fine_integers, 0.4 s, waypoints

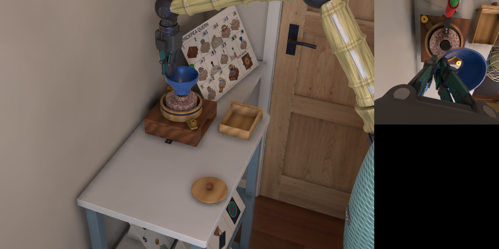R 805 -432 262, 0 0 -100, -90 44 1, 8. Camera 505 1055 1158, 13 -79 -60, -99 -16 0
80450,-43191,26186,16558,-26692,-88,798

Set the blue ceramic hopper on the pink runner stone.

81808,-48310,23431,16561,-26652,20,0
